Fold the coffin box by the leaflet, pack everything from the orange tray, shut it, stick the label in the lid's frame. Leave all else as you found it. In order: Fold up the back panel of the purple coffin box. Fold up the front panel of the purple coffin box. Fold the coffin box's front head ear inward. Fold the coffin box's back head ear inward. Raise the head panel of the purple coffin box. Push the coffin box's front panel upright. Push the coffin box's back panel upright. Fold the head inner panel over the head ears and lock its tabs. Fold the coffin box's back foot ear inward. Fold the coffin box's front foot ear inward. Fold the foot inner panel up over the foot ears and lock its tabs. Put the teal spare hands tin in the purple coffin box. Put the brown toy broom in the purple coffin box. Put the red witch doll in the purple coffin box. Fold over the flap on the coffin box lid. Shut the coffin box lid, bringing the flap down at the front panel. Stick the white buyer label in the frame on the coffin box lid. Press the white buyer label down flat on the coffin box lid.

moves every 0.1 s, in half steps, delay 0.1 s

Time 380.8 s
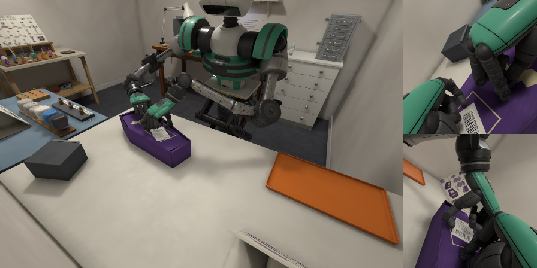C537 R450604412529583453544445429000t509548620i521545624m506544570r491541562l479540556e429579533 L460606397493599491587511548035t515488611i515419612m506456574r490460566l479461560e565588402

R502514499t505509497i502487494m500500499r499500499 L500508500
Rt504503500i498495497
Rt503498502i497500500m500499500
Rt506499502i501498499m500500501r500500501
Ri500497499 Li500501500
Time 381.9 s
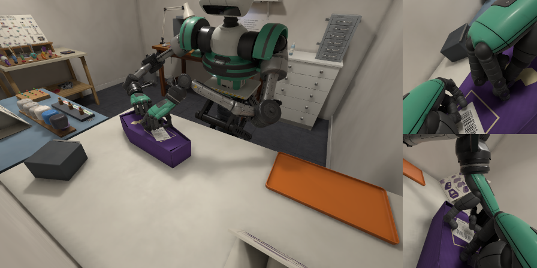C537 R451604412529583453544445429000t509550621i519544623m506544570r490541563l478540557e429579533 L460606397494599491587510548028t515483607i516423608m506456574r490460566l479461560e565588403

hold
Lt502498499
hold
hold
L500506500t502502500
Lt502502500
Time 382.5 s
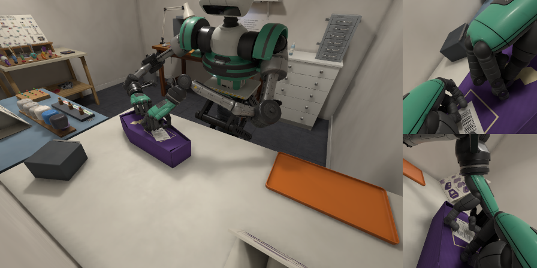C537 R451604412529583453544445429000t508550621i519544623m506544570r490541563l478540557e429579533 L460607397493599491587510548024t516480606i516425608m506456574r490460566l479461560e565588403

Lt502503500
Lt503503500
hold
L501506502500500500500
L501504502t503504501i500500499
L501496502
L500490503
L500488503t502505500i500500501
hold
Lt498500500
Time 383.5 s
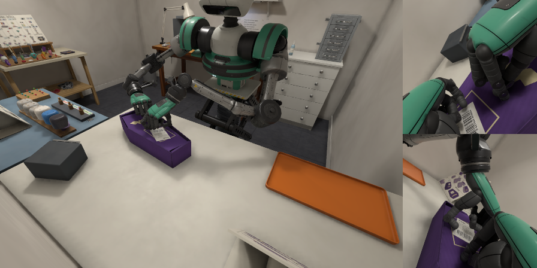C537 R451604412529583453544445429000t508550621i519544623m506544570r490541563l478540557e429579533 L460605398493599491587510548028t519484607i516425607m506456574r490460566l479461560e565588402

Lt497498500
hold
hold
hold
L498502497
L496502495
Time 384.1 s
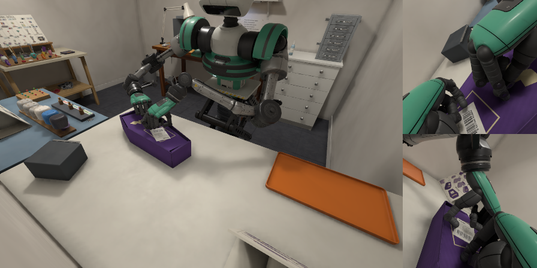C537 R451604412529583453544445429000t508550621i519544623m506544570r490541563l478540557e429579533 L460605397493599491587510548026t516482607i516425608m506456574r490460566l479461560e565588402

hold
hold
hold
L498500501t499505503i499494503
L498498501t499506504i499494504
hold
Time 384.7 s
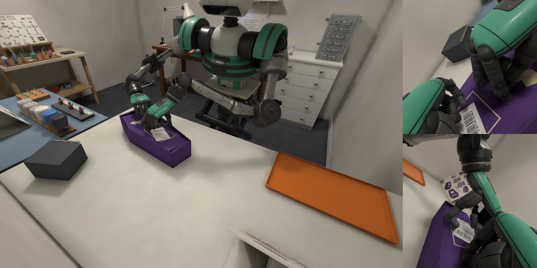C537 R451604412529583453544445429000t508550621i519544623m506544570r490541563l478540557e429579533 L460605397493599491587510548032t516486609i516420611m506456574r490460566l479461560e564588402

hold
L499506498
L499510498
L499514498
L499512498
L499512498
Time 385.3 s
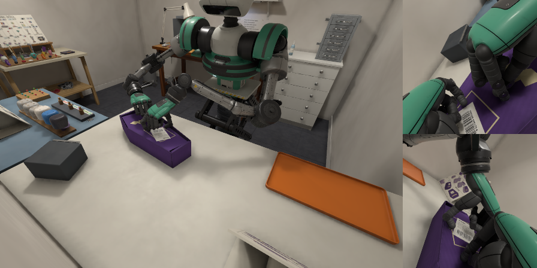C537 R451604412529583453544445429000t508550621i519544623m506544570r490541563l478540557e429579533 L460606397493599491587511548035t515488611i515419612m506456574r490460566l479461560e565588403

L499514498
Lt500499501
L499514498
Li500500501
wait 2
L498516497t501495496i501505496
hold
Li501505497
L497512500t501496499i500503499
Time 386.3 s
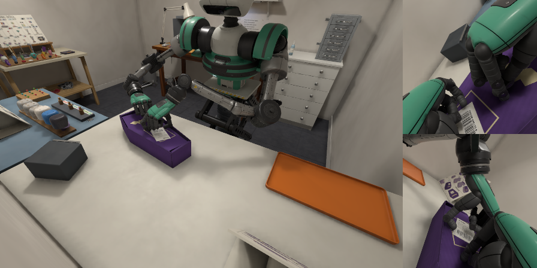C537 R451604412529583453544445429000t508550621i519544623m506544570r490541563l478540557e429579533 L460607397493599491587510548028t515483607i516423608m506456574r490460566l479461560e564588403

Lt501495499i500505500
Lt501496500
Lt501497500i500504501
Lt501498500i501504501
Li501504501
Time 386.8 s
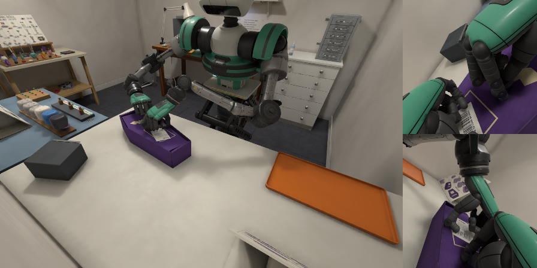C537 R451604412529583453544445429000t508550621i519544623m506544570r490541563l478540557e429579533 L459607397493599491587511548021t516478606i517428607m506456574r490460566l479461560e565589403

Li500504501
Lt500497500i500504500
L500498497500502500500t498507501i498491501
L502484496499508498500t497509501i498488500
L504476492499518498500t499509500i498487500
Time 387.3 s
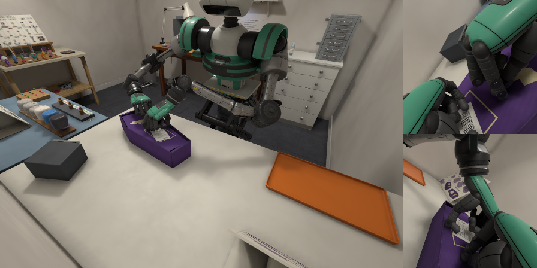C537 R451604412529583453544445429000t508550621i519544623m506544570r490541563l478540557e429579533 L460606397493599490588511546026t515481607i516425608m506456574r490460566l479461560e565588402

L504484489499530498500t501503500i500497500
L508496487499536498500t501500500i500501500e526480478
L506500485499540498500i500503500
L508500487499540498500t500499500
L506500485500540500500i500501500
